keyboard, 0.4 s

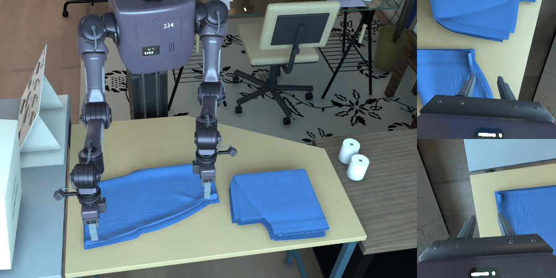R -294 1249 874, 4 98 -21, -16 21 96, 50. L 49 1250 1052, 3 98 -18, 12 -18 -98, 50. Base. Camera 1363, 3 69 72, 100 -5 0

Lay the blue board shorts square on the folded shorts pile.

L> a9 f4 w17 k1 e7 l2 z4
